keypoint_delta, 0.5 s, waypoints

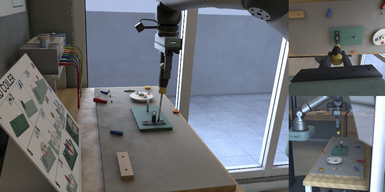R 74 223 879, 0 100 0, -25 0 97, 32. Base. Camera 429, 1 32 95, 100 -3 0

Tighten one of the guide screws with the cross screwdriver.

R499501500482500508517500492
